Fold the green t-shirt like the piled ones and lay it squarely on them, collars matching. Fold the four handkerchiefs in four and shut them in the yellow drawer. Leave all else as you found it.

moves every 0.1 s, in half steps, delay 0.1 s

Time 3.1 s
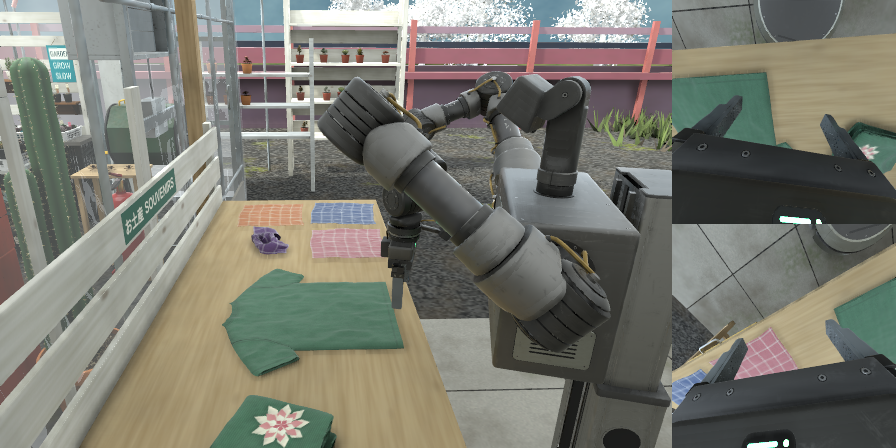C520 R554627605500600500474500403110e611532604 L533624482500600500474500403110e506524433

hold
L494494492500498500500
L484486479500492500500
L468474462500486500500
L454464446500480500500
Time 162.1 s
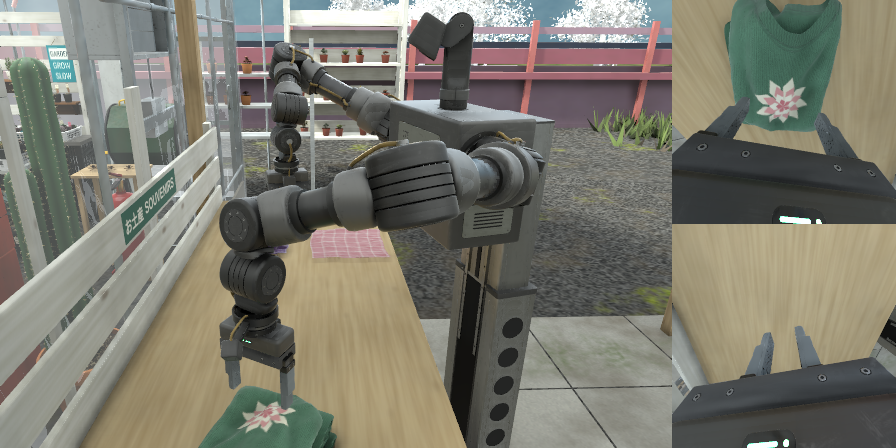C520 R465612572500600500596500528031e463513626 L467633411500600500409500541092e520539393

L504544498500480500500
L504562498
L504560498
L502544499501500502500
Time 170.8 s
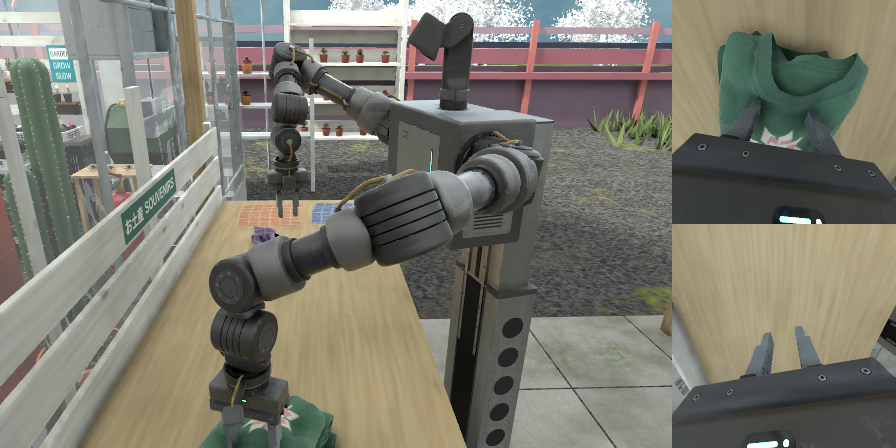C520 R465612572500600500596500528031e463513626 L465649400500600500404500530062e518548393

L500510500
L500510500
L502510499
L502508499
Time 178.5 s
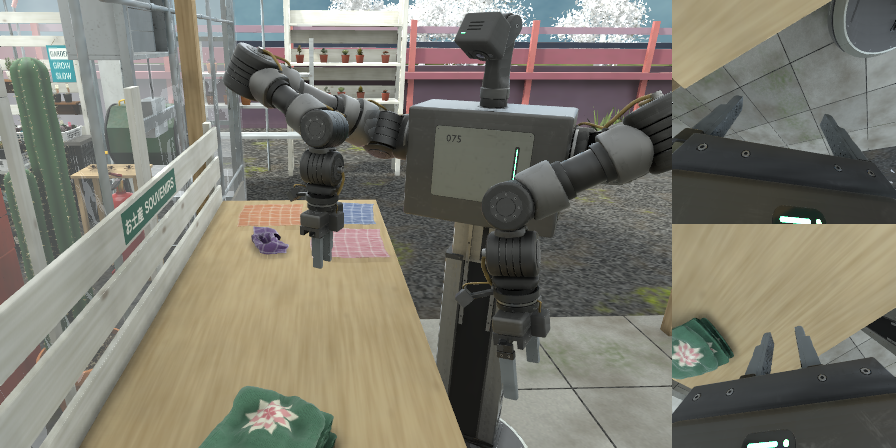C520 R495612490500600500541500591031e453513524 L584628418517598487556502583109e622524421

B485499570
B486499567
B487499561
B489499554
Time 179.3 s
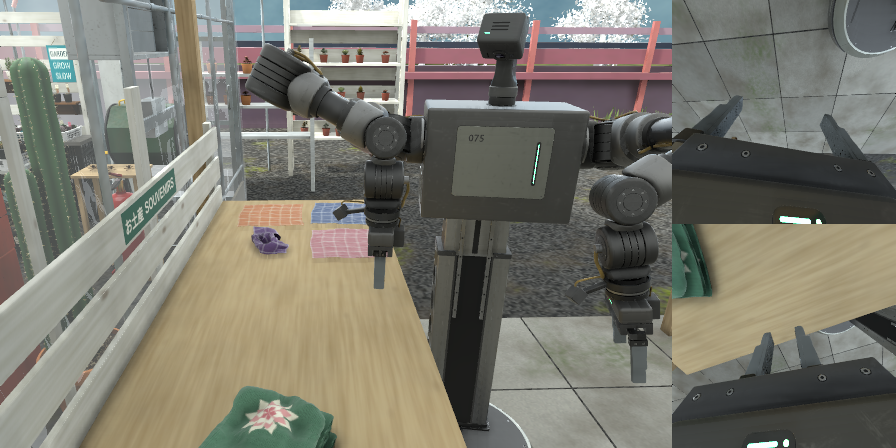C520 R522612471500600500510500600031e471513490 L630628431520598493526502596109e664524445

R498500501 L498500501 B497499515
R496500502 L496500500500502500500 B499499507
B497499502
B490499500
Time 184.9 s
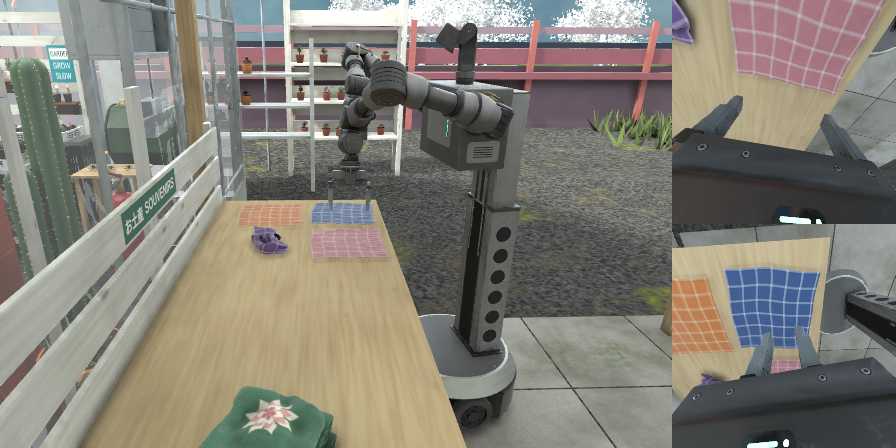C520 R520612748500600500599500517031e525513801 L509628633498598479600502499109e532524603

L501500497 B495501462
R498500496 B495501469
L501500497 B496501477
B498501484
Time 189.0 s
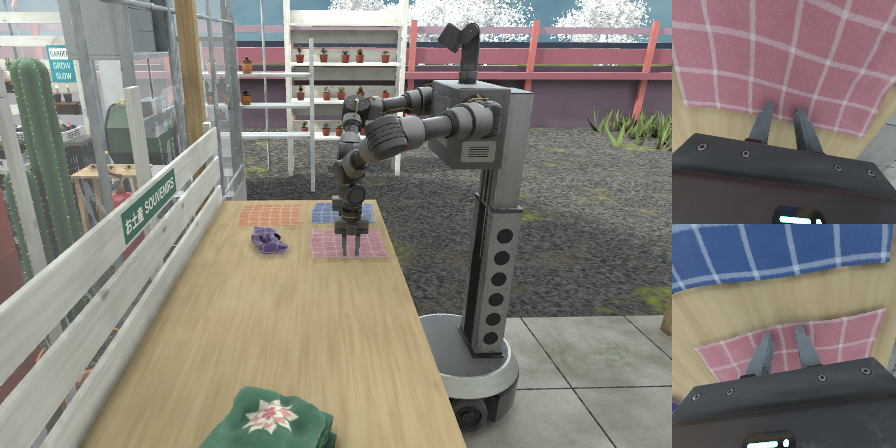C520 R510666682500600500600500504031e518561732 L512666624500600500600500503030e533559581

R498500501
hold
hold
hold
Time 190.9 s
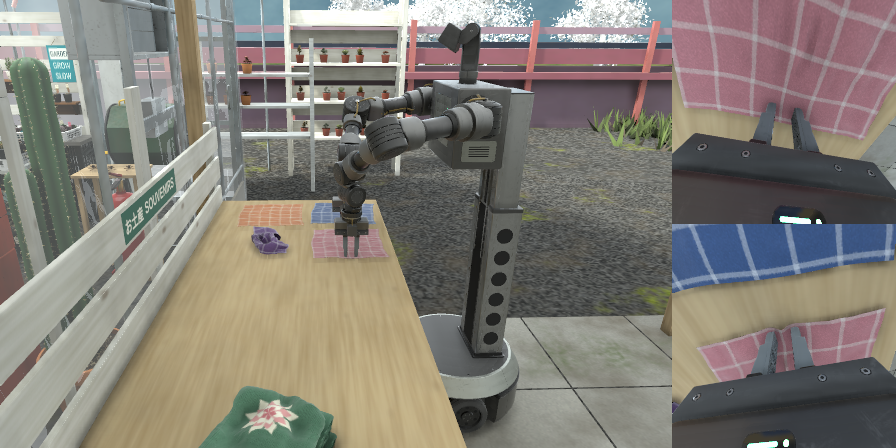C520 R510667682500600500600500503020e519562731 L512667624500600500600500503021e533560582

R501506502
R501504502500500500495 L500506500500500500494
hold
R498506501500500500497 L500504500
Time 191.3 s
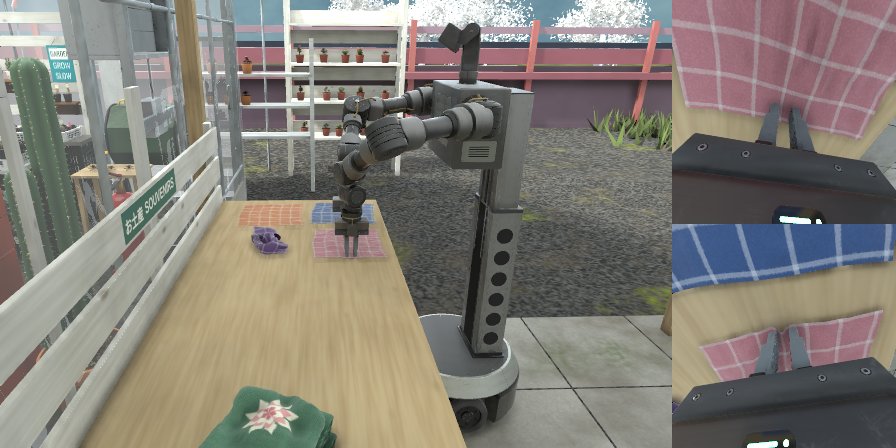C520 R510667682500600500600500503016e519562731 L512667624500600500600500503016e533560582

hold
R498506501500500500493 L499504498500500500492
R498504501500500500493 L499506498500500500492
R501504502502500499495 L499506498500500500495
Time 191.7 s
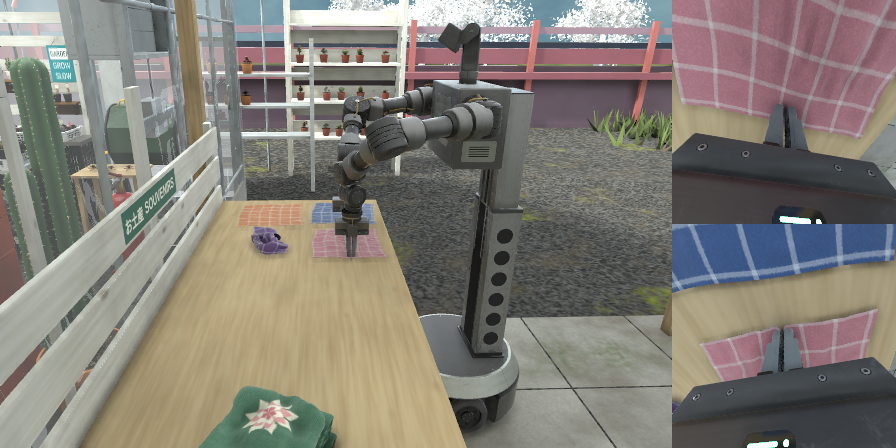C520 R510667682500600500600500503003e519562731 L512667624500600500600500503005e533560582

L499504498
R498506501
hold
L500506500
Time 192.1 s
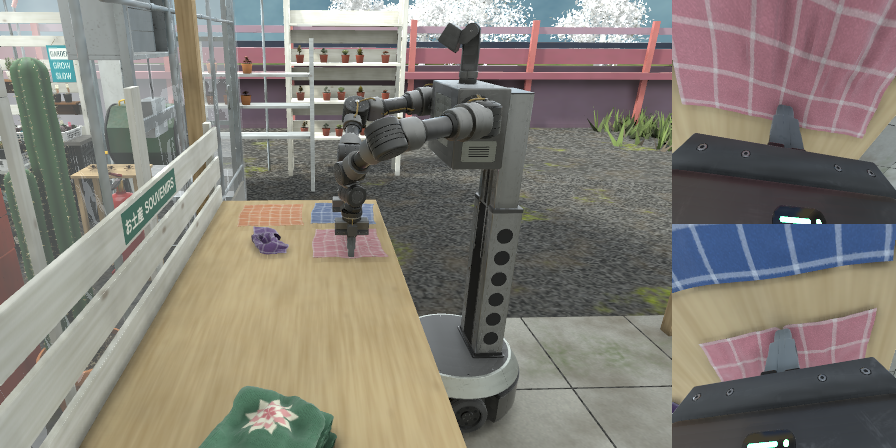C520 R510667682500600500600500503000e519562731 L512667624500600500600500503000e533560581

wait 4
L500504500
R498504501
hold
hold
L499506498
hold
hold
R500496500 L499500498502498499500
R501486502498502501500 L499496498502498499540
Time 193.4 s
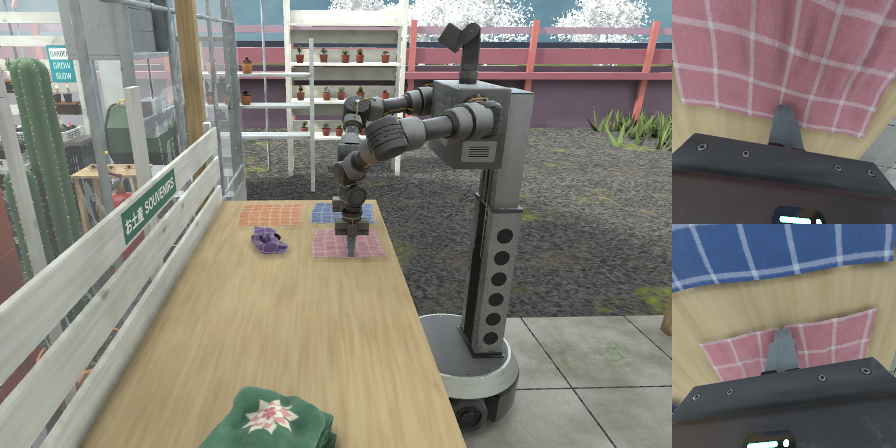C520 R510667682500600500600500503000e519562731 L512667624500600500600500503000e533560581

R498486501 L498496501500498500540
L501498502500500500540
L501498502500500500531
hold
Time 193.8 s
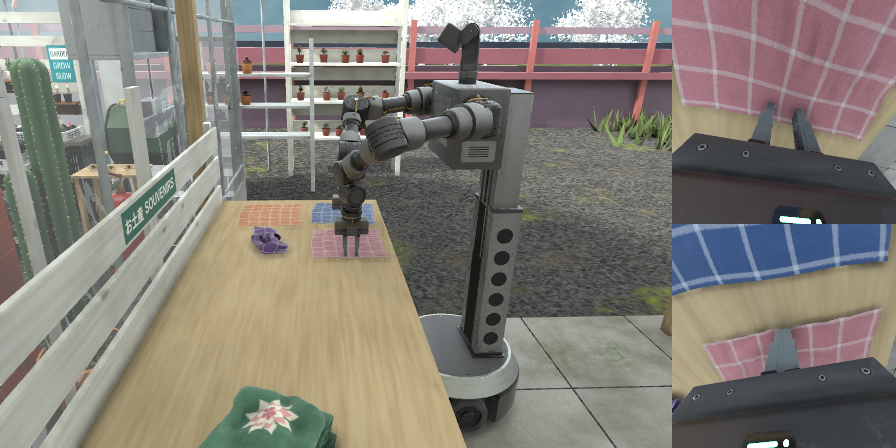C520 R510665682499600499600501502000e518561732 L512667624500600500600500504040e533559581

hold
hold
hold
hold
hold
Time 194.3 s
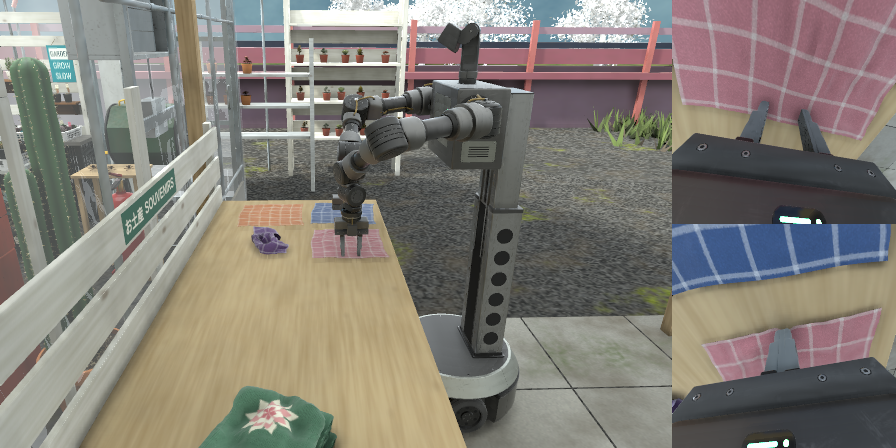C520 R510665682500600499600500502000e518561732 L512667624500600500600500504043e533559581

R501500497502498499540 L501500502500502500508
R503500497502498499540
R501500497502500499540
R500500500500500500540
R501506502500500500529
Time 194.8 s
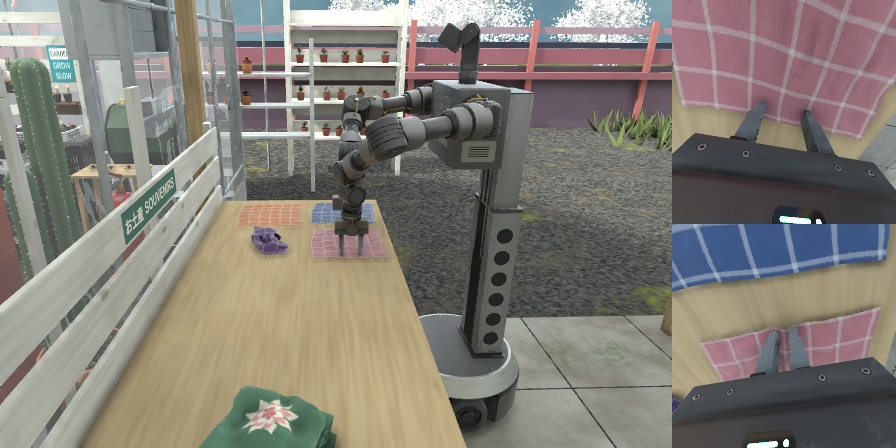C520 R510665681500600501600500503029e519561731 L512667625500600500600500503051e533559581

R501510502
R500508500
hold
hold
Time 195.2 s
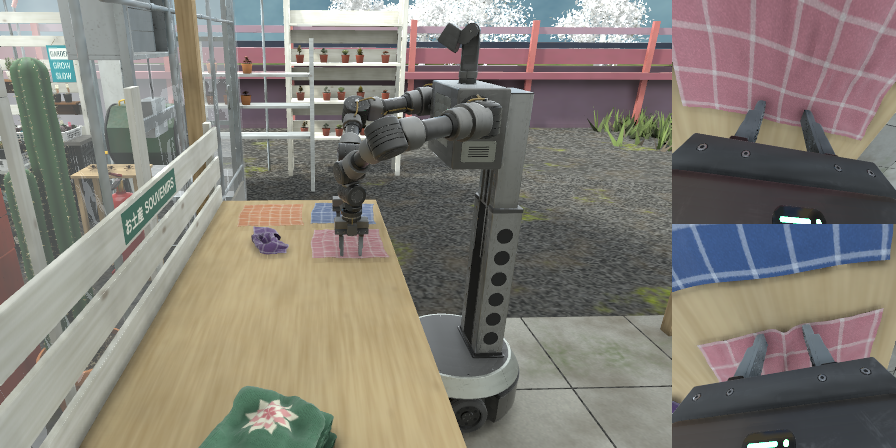C520 R510667681500600500600500503050e519562731 L512667625500600500600500503051e533559581

hold
R501502502
R501504502 L501502502
R500506500 L500506500
R500506500 L500508500
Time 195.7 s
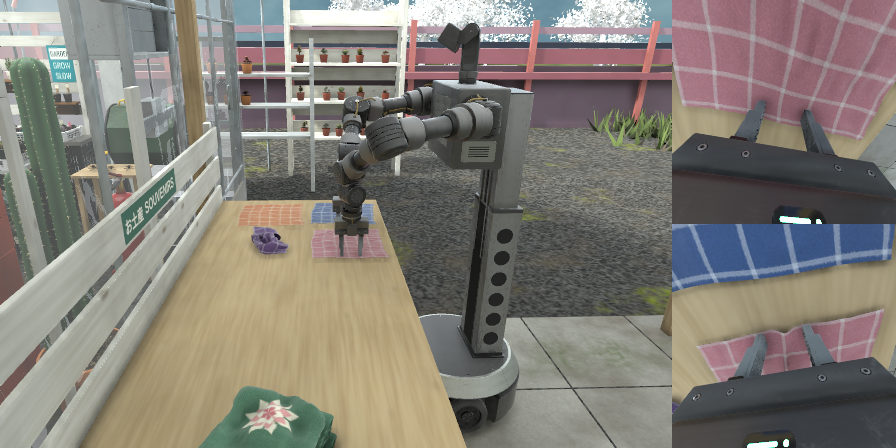C520 R510667682500600500600500503050e519563731 L512667625500600500600500503051e533560581

R500508500 L500506500
L500508500
hold
hold
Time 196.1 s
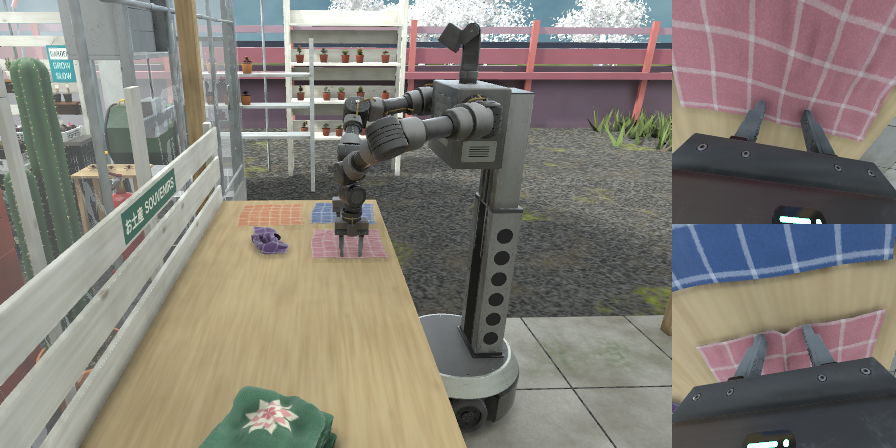C520 R510667681500600500600500503050e519563731 L512667625500600500600500503051e533560581

R500506500
L500506500
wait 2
R500508500499500498495 L500506500500500500495
hold
R500506500
L500508500500500500497
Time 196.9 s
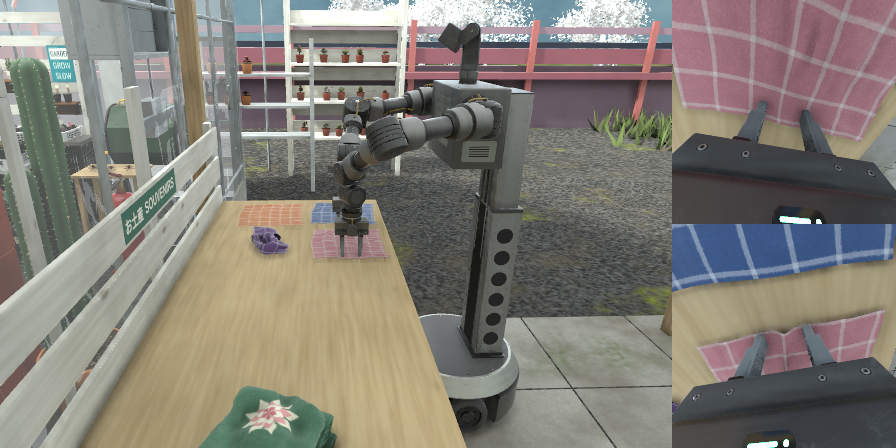C520 R510667681500600500600500503046e519563731 L512667625500600500600500503046e533560582

R500506500502500499497
L500506500
R502508499500500500497 L500506500500500500497
hold
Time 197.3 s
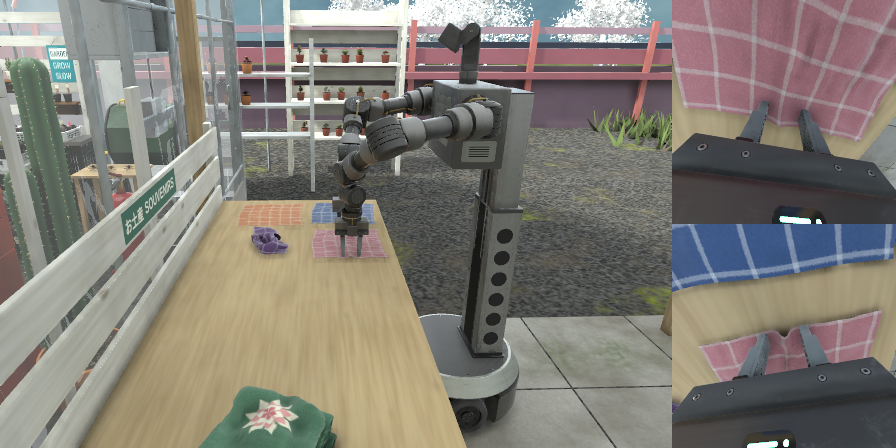C520 R510667681500600501600500503040e519563731 L512667625500600500600500503040e533560582

hold
R500506500
R500506500499500498495 L500508500500500500495
hold
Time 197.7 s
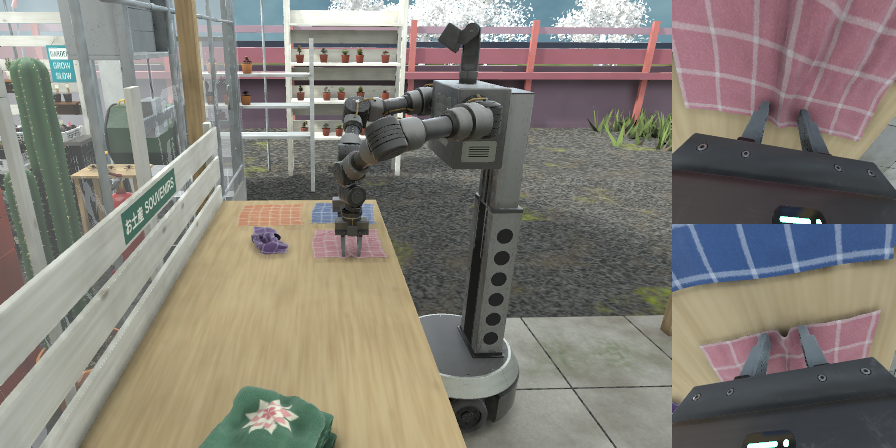C520 R510667681500600500600500503035e519563731 L512667625500600500600500503036e532560582

R500508500
L500506500
R500508500502500499495 L500506500500500500495
hold
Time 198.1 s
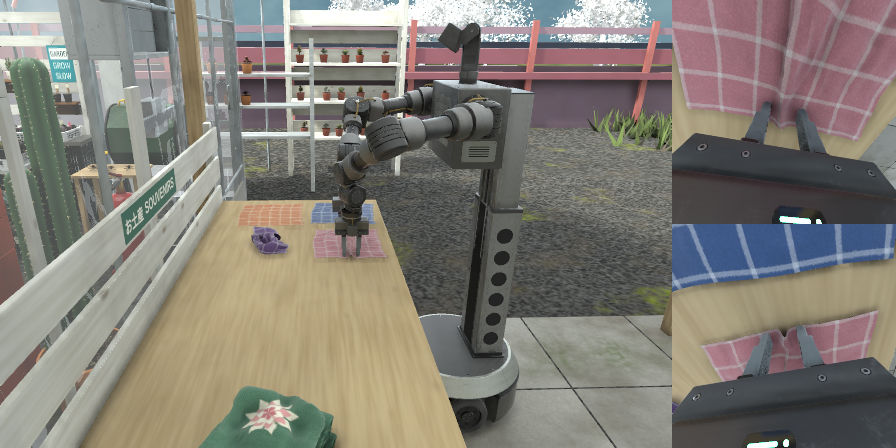C520 R510667681500600500600500503031e519563731 L512667625500600500600500503031e532560582

R501506502 L497508499500500500497
hold
R500508500500500500495 L499506498500500500497
hold
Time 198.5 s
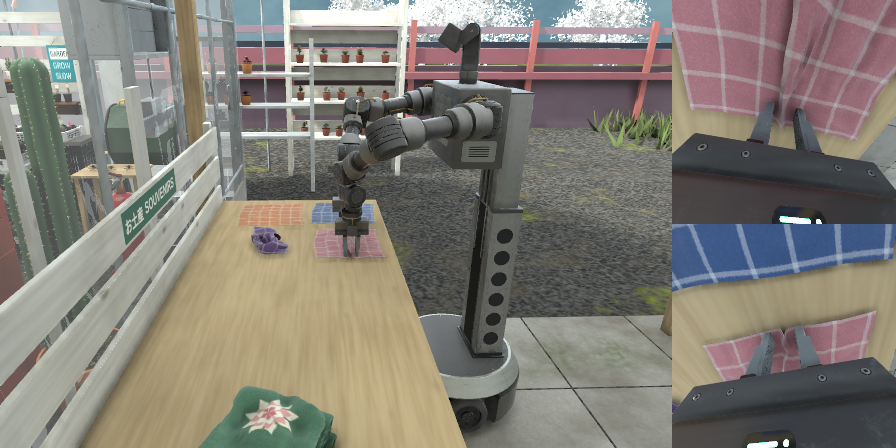C520 R510667681500600500600500503026e519563731 L512667625500600499600500503025e532560582

R500508500499500498497
hold
R501506502500500500497 L500508500500500500495
hold
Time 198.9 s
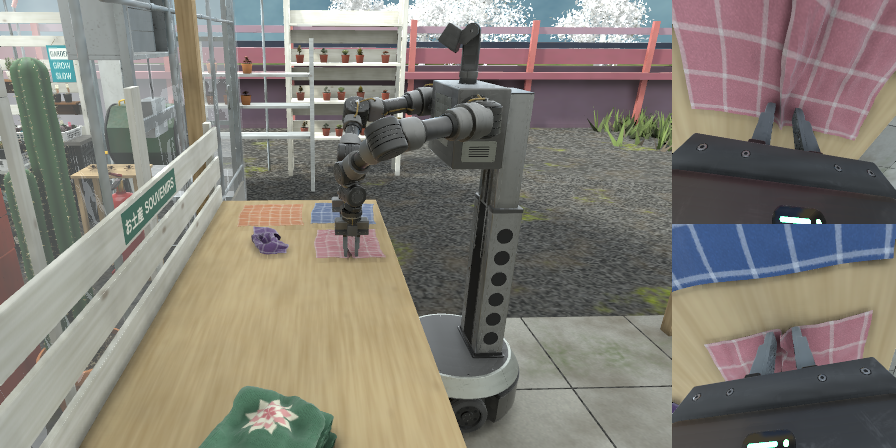C520 R510667681500600500600500503021e519563731 L512667625500600500600500503021e532560582

hold
R500508500501500497497 L499506498
hold
hold
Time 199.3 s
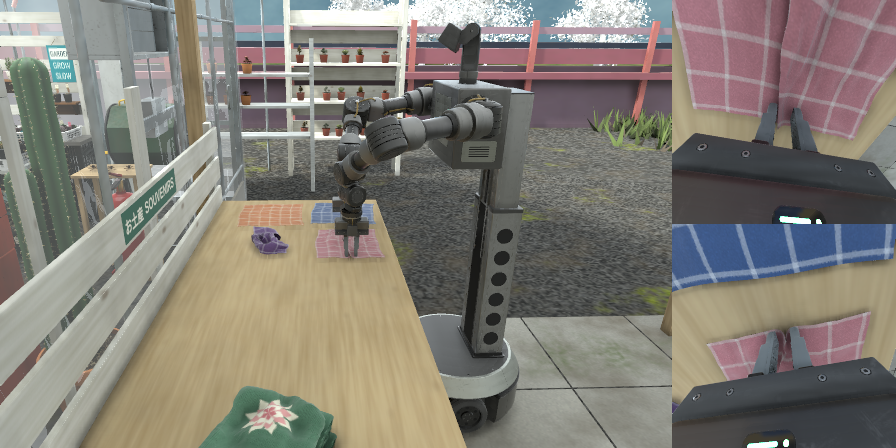C520 R510667681500600500600500503018e519563731 L512667625500600500600500503021e532560582

R500508500500498500497 L499508498500500500495
hold
R503506501
L500506500500500500497
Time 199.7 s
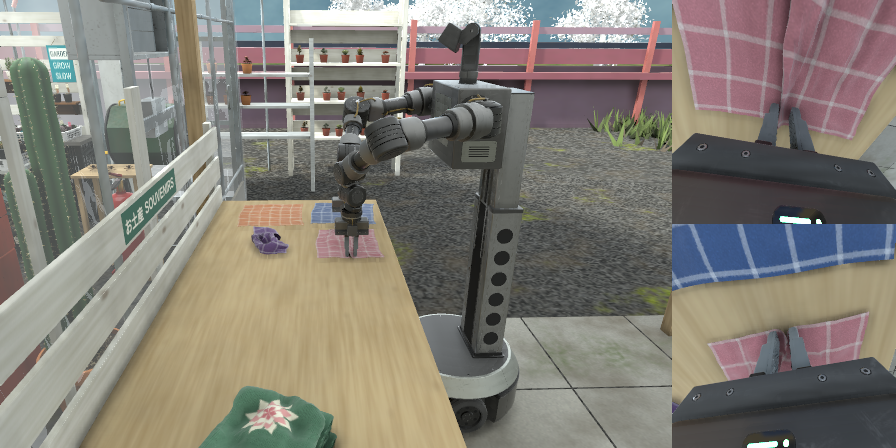C520 R510667681500600500600500504015e519563731 L512667625500600500600500503016e533560582

R500508500
hold
R500508500500500500492 L499508498500500500493
R500506500500500500492 L497508499502500499493
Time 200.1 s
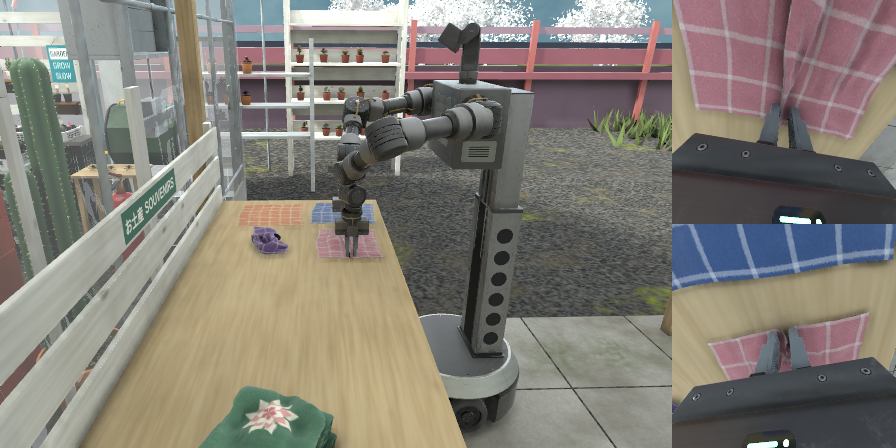C520 R510667681500600500600500504015e519563731 L512667625500600500600500503008e533560582

R500508500500500500492
L500506500
R500508500502500499495
L500508500
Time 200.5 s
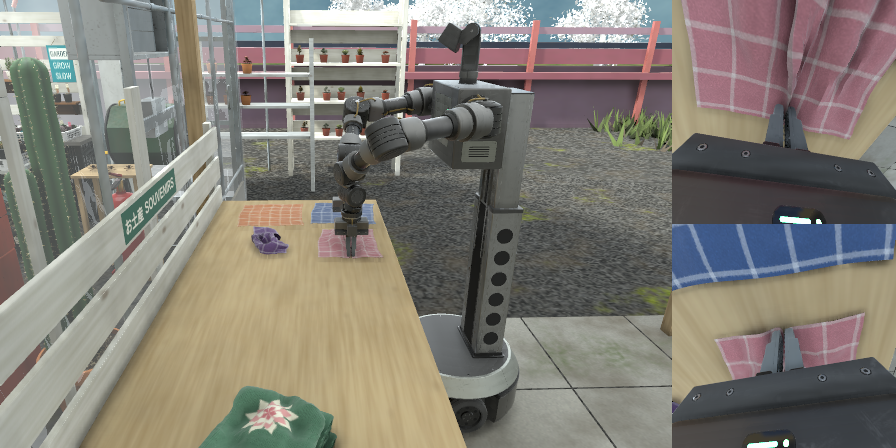C520 R510667681500600500600500504005e519563731 L512667625500600500600500503005e533560581

R500506500
hold
hold
R501508502 L500506500
hold
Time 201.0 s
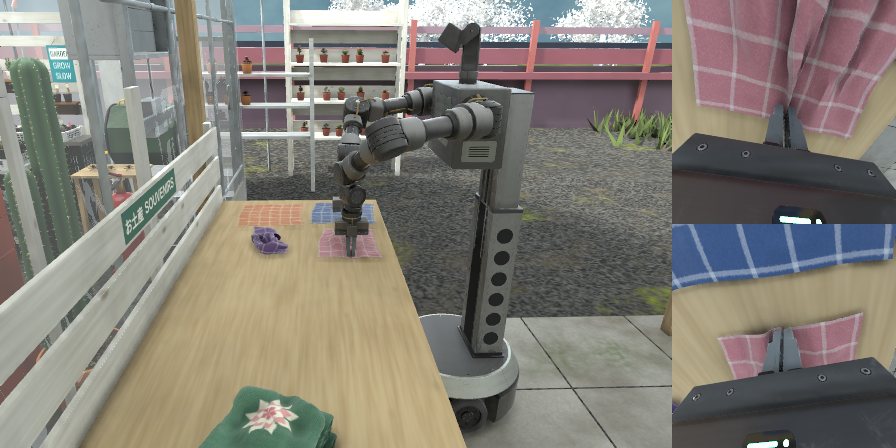C520 R510667681500600500600500504002e519563731 L512667625500600500600500503005e533560581

hold
hold
L500508500
hold
R500506500
L500506500
R500508500
hold
hold
L502508499
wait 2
R501506502 L500506500499500498500
hold
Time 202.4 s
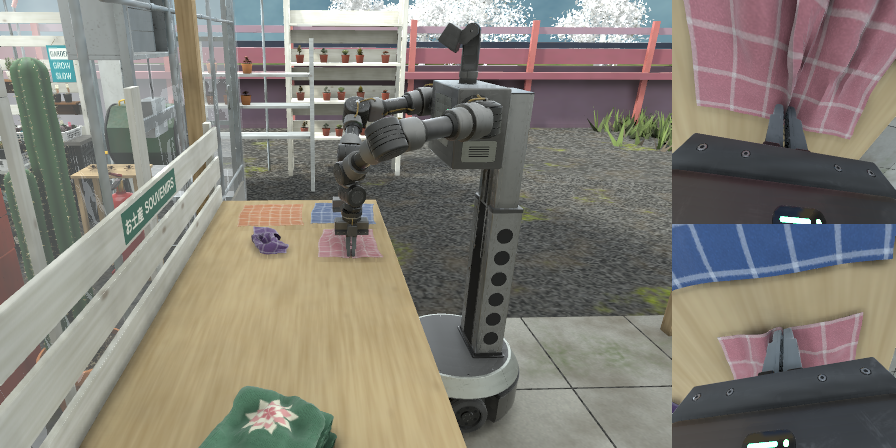C520 R510667681500600501600500504002e519563731 L512667625500600500600500503005e533560582

L500508500
R501508502
L502506499
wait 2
L500508500
hold
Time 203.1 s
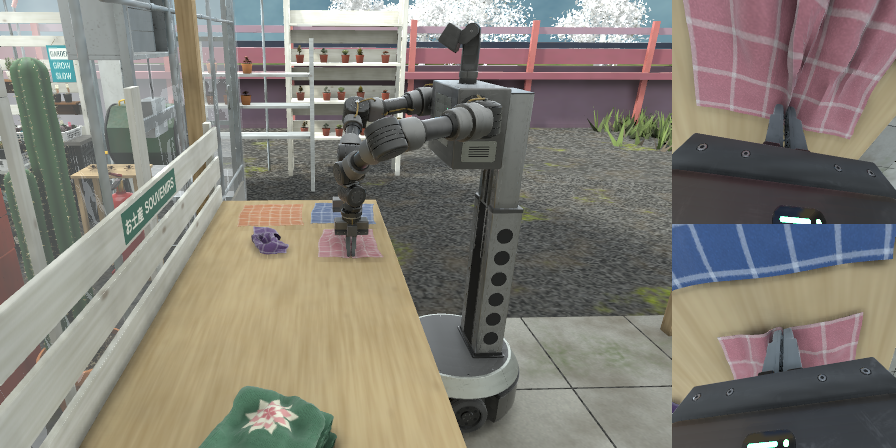C520 R510667681500600500600500504002e519563731 L512667625500600500600500503004e532560582

R500506500
hold
R501508502499500498500 L502506499
hold
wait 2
